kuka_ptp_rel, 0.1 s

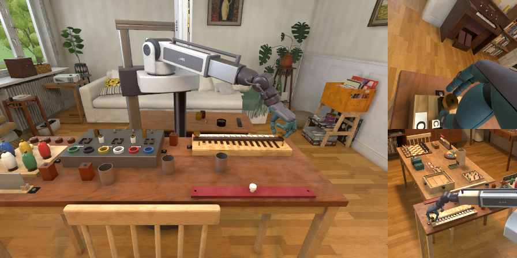R joints -32 82 121 5 -45 -9, 648 393 67, -2 -1 -100, 78 62 -2, 35, tips 15 22 122, 24 72 123, 6 72 123, -9 31 78, -18 32 69. Torso joints 706. Base. Camera 1192 -207 426, -84 31 -44, 34 94 2

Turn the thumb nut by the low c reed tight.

PTP_REL {A1 1.71, A2 0.17, A3 13.3, A4 7.61, A5 -5.12, A6 -15.28}
GRIP(34.9)
